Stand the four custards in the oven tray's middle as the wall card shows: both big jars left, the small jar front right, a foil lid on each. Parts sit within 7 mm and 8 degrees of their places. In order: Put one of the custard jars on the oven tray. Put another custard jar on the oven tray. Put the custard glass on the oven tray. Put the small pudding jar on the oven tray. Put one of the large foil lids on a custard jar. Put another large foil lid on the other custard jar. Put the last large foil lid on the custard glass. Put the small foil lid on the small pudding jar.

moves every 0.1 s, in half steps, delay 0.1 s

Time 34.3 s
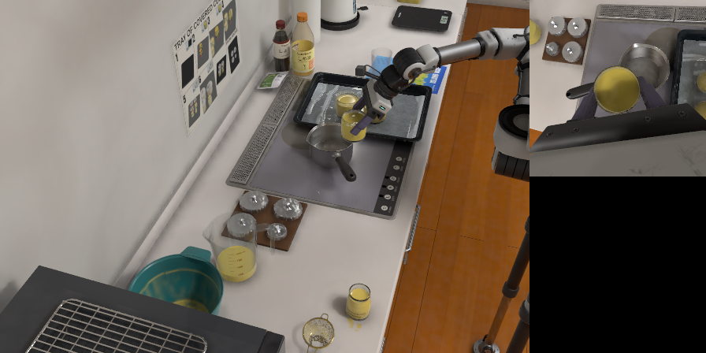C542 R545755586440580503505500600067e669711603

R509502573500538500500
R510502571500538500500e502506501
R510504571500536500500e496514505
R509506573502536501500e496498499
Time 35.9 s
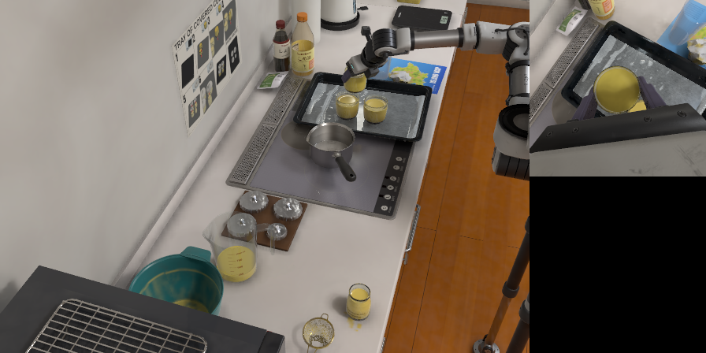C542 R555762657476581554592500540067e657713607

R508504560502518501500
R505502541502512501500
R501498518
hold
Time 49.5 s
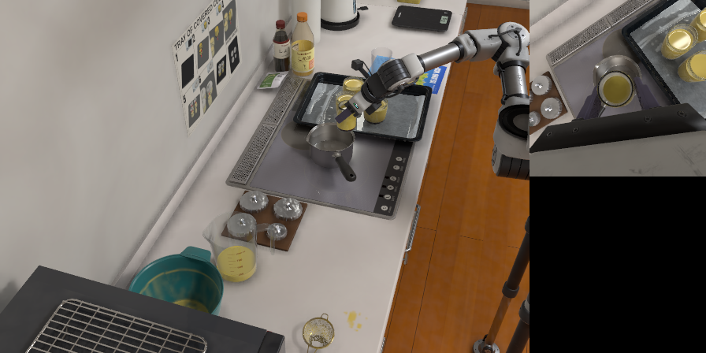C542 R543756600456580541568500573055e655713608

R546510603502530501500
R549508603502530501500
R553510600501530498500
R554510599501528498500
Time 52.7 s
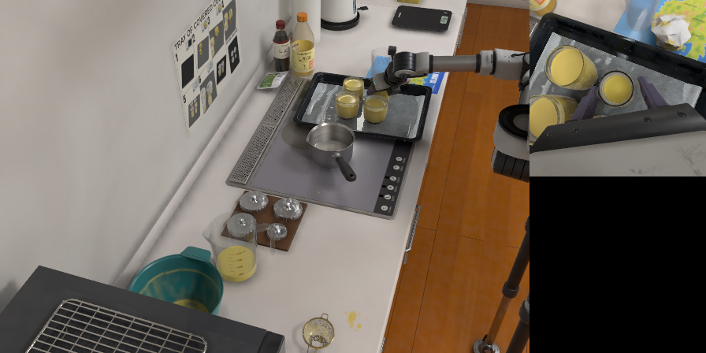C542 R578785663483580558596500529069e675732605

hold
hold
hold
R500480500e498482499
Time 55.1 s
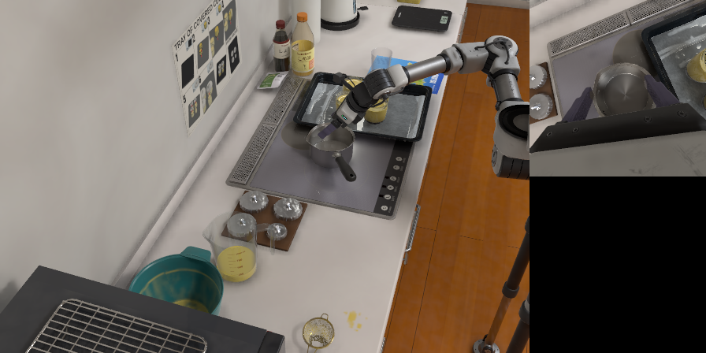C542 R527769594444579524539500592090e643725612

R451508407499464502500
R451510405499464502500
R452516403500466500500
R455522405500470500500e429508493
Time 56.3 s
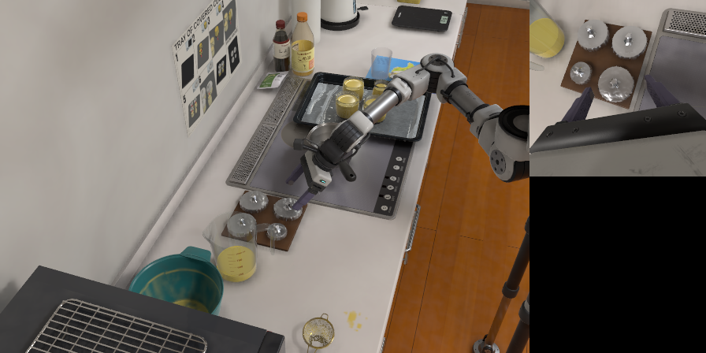C542 R500784540439578490484500599090e603733606

hold
hold
hold
hold
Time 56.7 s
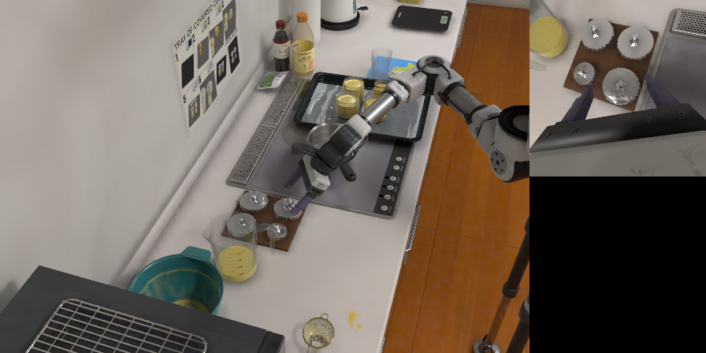C542 R500785539438578490484500599090e603734606

R490518497498496499500
R480536497497492500500
R484540498499494502500
R493530500
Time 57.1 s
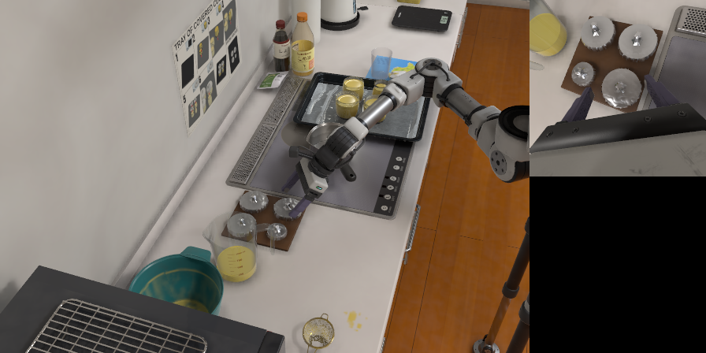C542 R497790539439578487480501598090e601738605

R497518500
R499506502500500500500
R500500500
R500498500500500500497
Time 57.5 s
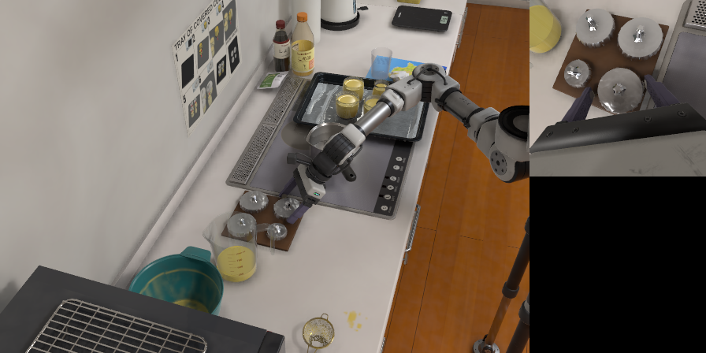C542 R497793539439578487480501598090e601739605

R500500500500500500496
hold
hold
R500500500500500500497
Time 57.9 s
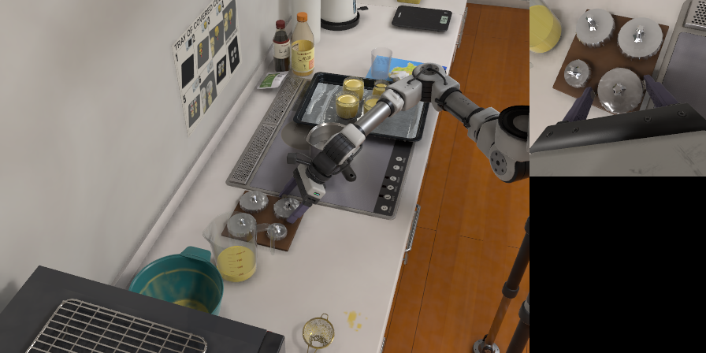C542 R497793539439578487480501598086e601739605

hold
R500500500500500500497
hold
hold
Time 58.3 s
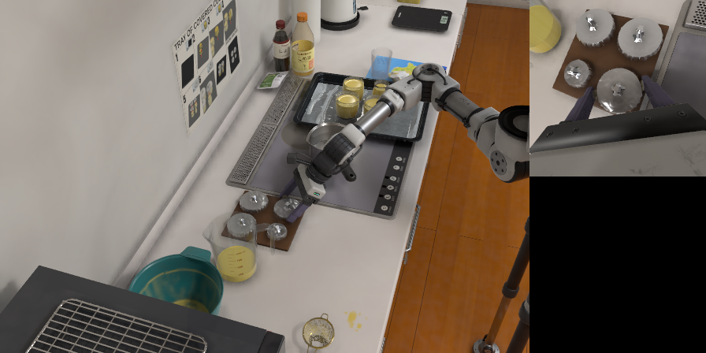C542 R497793539439578487480501598081e601739605

R500496500
R500494500
hold
hold
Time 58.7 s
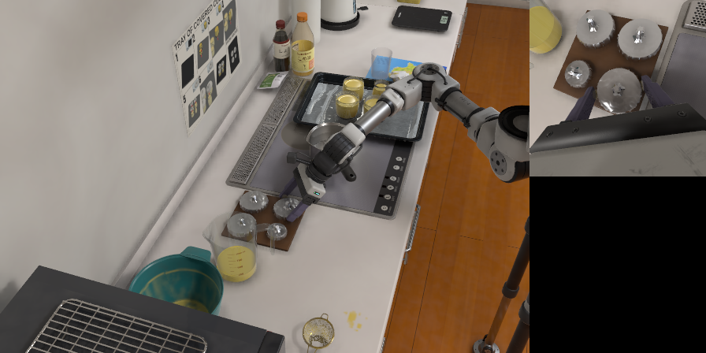C542 R497792539439578487480501598081e601739605

hold
R501482508
R505464521500502500500
R513452544500508500500
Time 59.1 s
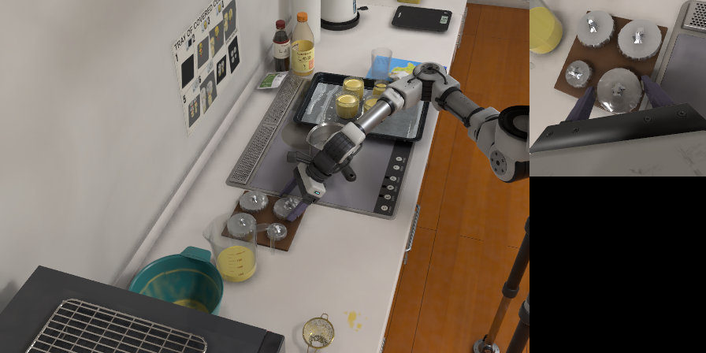C542 R497790540439578487480501598081e603737606

R517448565500514500500
R523450584501518498500
R529454593501522498500
R534460596500526500500
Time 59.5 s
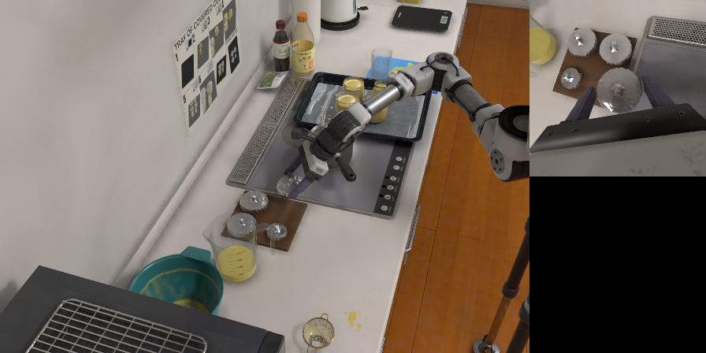C542 R501779555438578494491500600081e615730610

R535464598500530500500e563472511
R539470600500532500500e561472508
R543478598500534500500
R547488596500536500500
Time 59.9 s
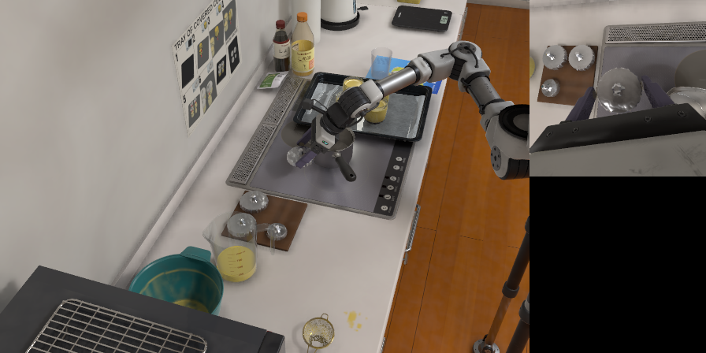C542 R510771576438578508514501599081e629726612

R549492593501538498500
R551496589501538498500
R554498589500536500500
R558498590500536500500
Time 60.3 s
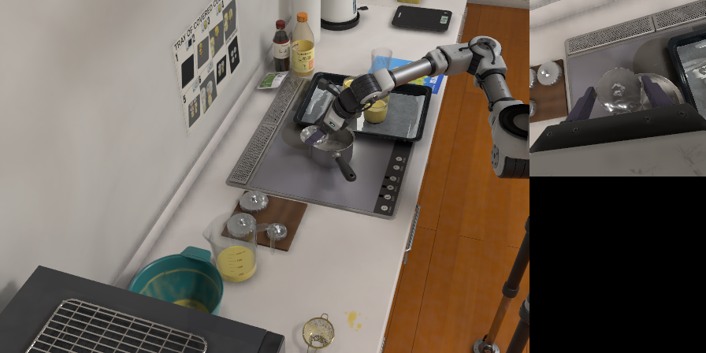C542 R521770596443578525541500591081e642724612

R562496588501536498500
R568496587503536500500
R571498586502534501500
R573498583500532500500e558492488
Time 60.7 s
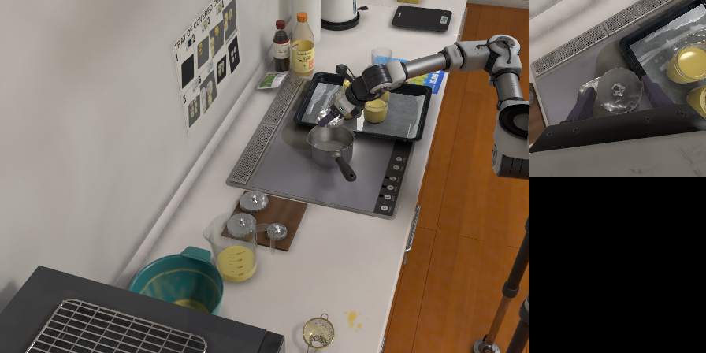C542 R535769616452578540564500577081e654724610

R573498580501528498500e555490486
R568498569501522498500e552496486
R559498558500518500500e547498487
R544498542500512500500
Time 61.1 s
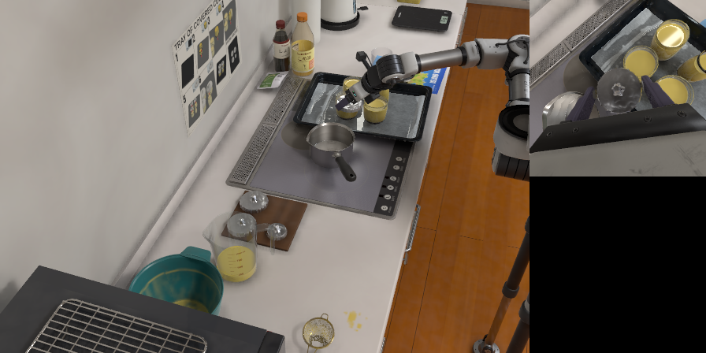C542 R551769632460578548577500564081e666722607

R530500527501508498500
R515500513
hold
hold
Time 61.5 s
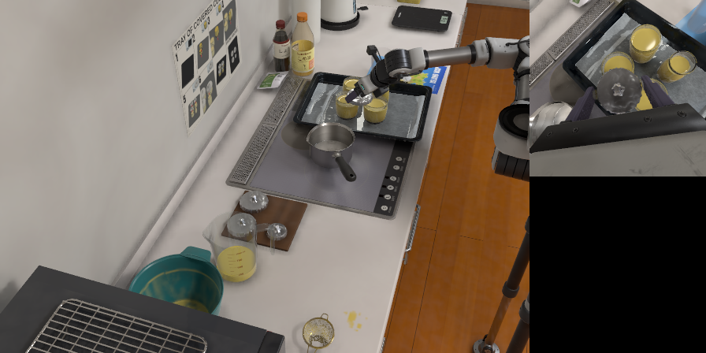C542 R556769637463578550580499560081e669722606

hold
hold
hold
hold
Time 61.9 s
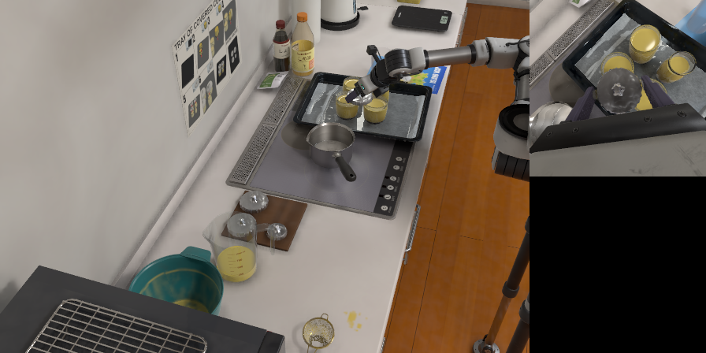C542 R556768637463578551580499560081e669722606

R486506519499500502500
R472510539
R466516547
R467520545
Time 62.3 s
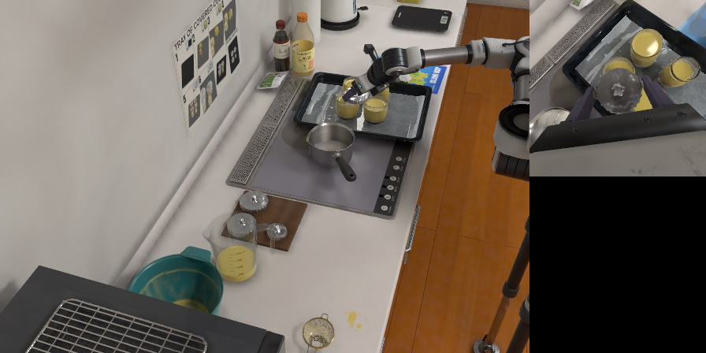C542 R552770642463578550580500560081e664724608

R478524531
R491526513
R498524503
R500520500500500500510
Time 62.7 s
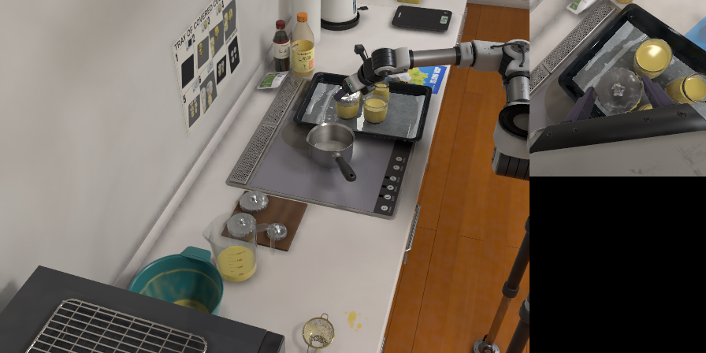C542 R549775648463578550580500560081e661728610

R500512500
hold
hold
hold
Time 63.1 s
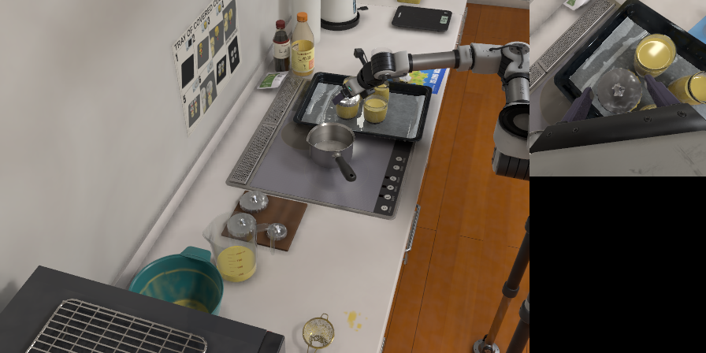C542 R548777648463578550580500560091e661729610

hold
R498482496500498500500
R494464491
R482452474500494500500
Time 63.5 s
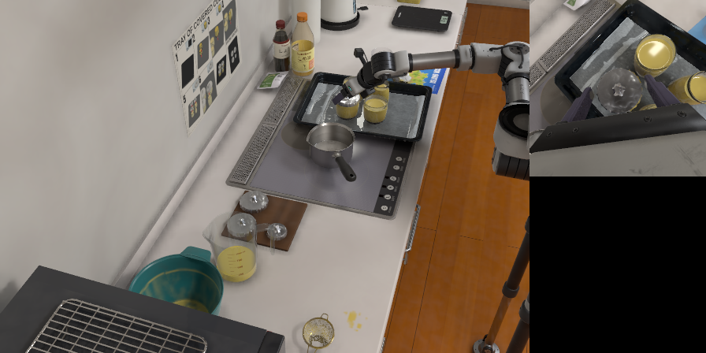C542 R548775647462578550580500560091e660727610

R467452454500490500500
R452468433500484500500
R443486419499478502500
R438498412499474502500
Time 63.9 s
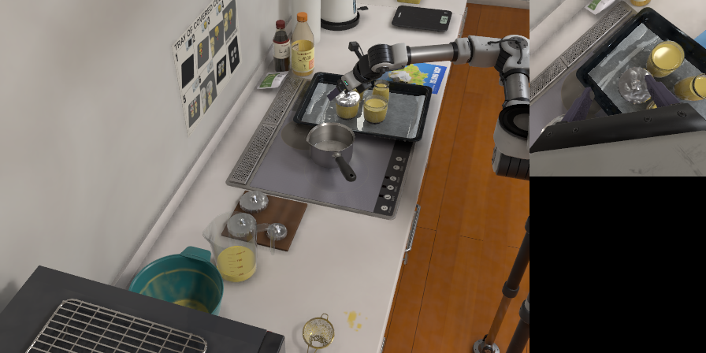C542 R540767636458578546574500568091e654723610

R439506411500472500500
R439510411502470501500
R439510411500468503500
R439508411499466502500
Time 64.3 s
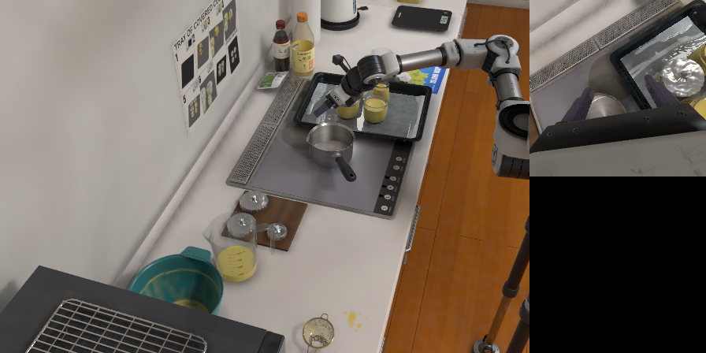C542 R526768616448578536557500582091e645725612

R440508412499464502500e450502501
R442510413499464502500e454508501
R445508416500464503500e453512500
R444510417500464503500
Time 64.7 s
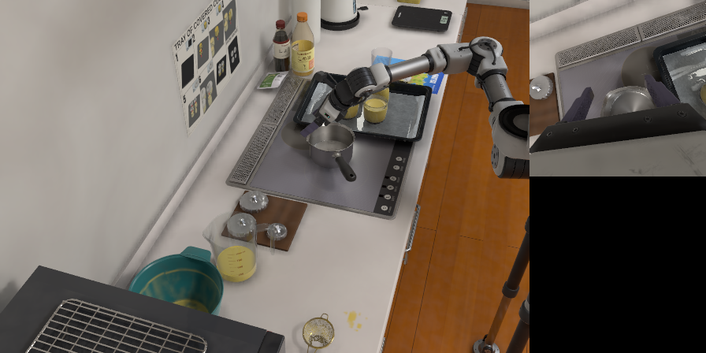C542 R513770597440577521534501594091e634726612

R446510418500464500500
R447514417500466500500
R445516416499466502500
R445516413499464502500
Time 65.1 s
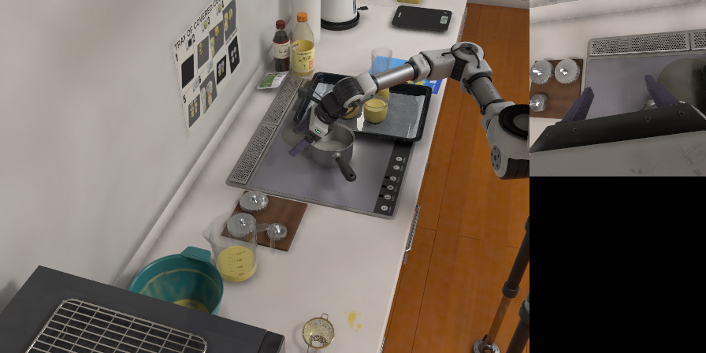C542 R501772579436577504508501600091e621730611

R445518413500464503500
R445518413500466503500
R445518413499466502500
R446520411500468500500
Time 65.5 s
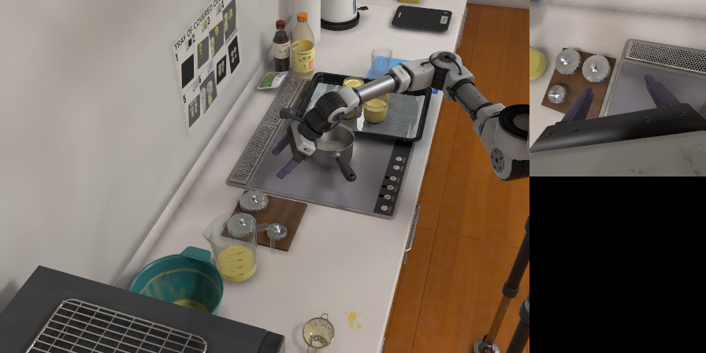C542 R488776560436576487481501598091e605734607

R444520410502470501500
R445520413500472503500
R447520417499476502500
R453518426499480502500
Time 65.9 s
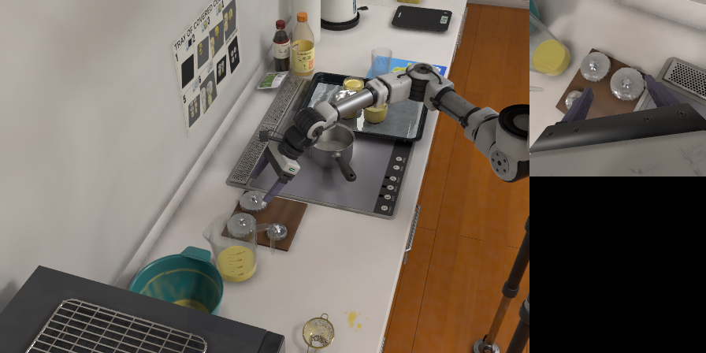C542 R476781541440576473460500592091e589739599

R460516436500486500500
R470512453500490500500
R480508470
R491502486499498502500
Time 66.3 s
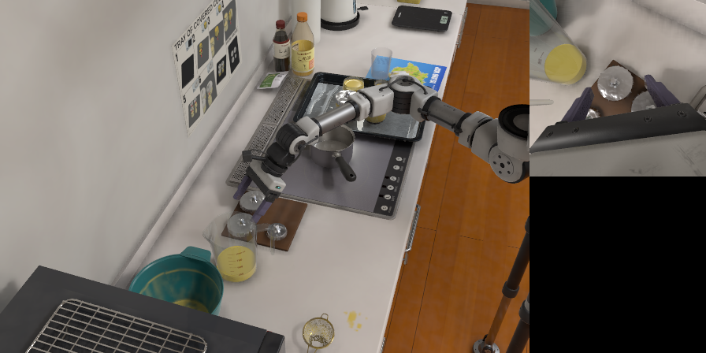C542 R468784528443576467451501587091e580741592

R498500496
hold
hold
hold
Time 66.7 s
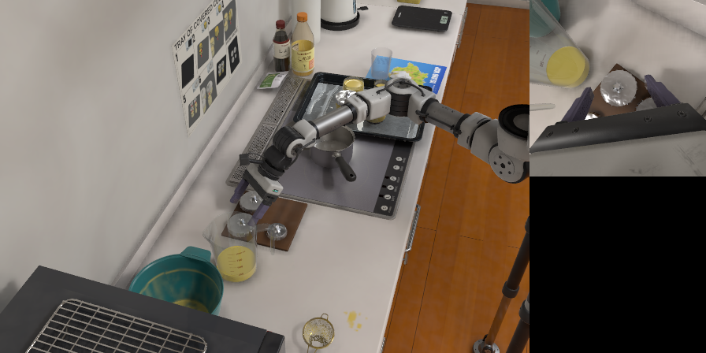C542 R467784527443575467450501587091e580741592

R495518494503496500500
R491536486503492500500
R491542486
R495534494500498500500
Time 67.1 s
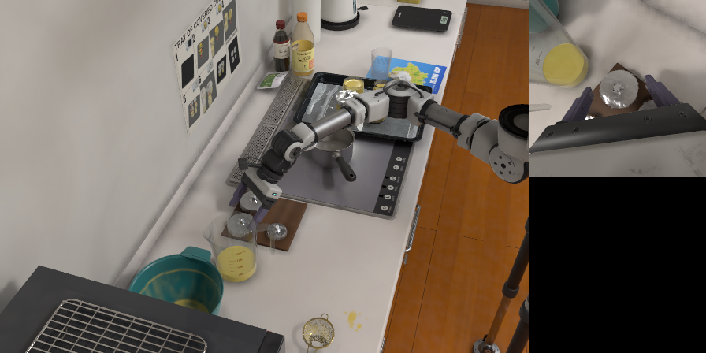C542 R466789525444576466447500585091e578744590

R498518499
hold
hold
R502500501500500500497
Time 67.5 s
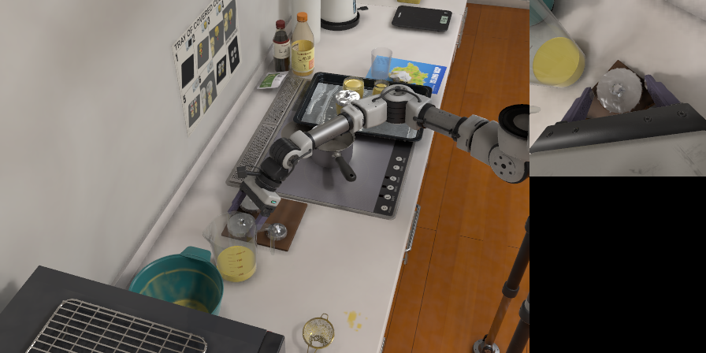C542 R465793525444576466447500585091e577746589

R502500501500500500496
hold
hold
R500500500500500500497
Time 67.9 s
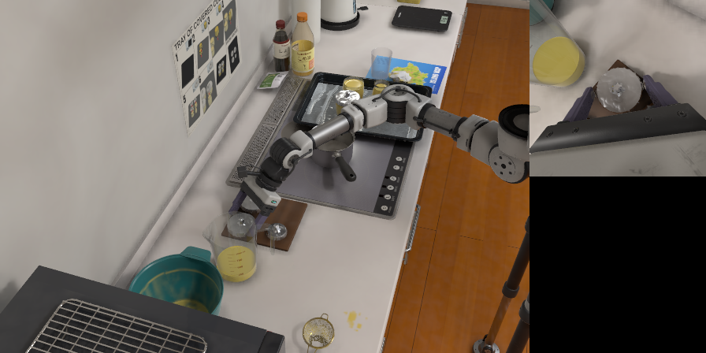C542 R466793525444576466447500585087e578746589

hold
R500498500500500500497
hold
hold
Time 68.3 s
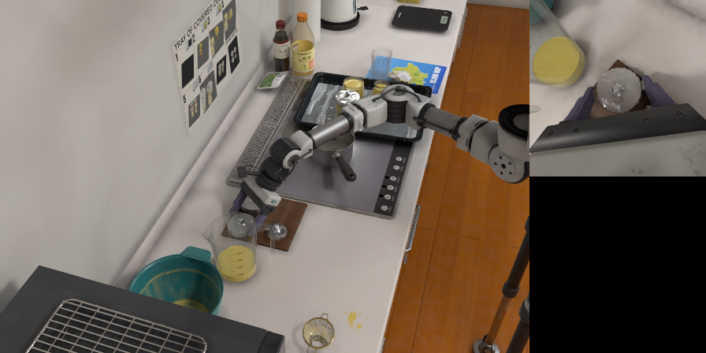C542 R466793525444576466447500585082e578745589

R500498500
R500496500
hold
hold
